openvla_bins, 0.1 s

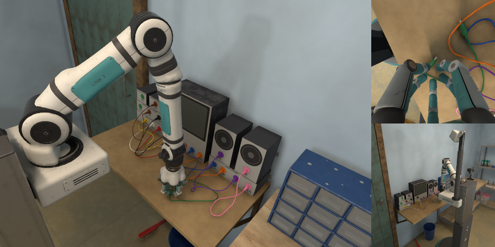R -58 279 1032, -6 75 66, 93 28 -23, 28, tips 0 -23 147, 21 -7 146, 13 18 147, -13 18 147, -21 -7 147. Base. Camera 853, 7 -83 -55

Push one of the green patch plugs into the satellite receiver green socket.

125 130 132 128 128 128 45 128 128 128 128 128 128 128 128 128 128 128 128 128 128 128 128 128 128
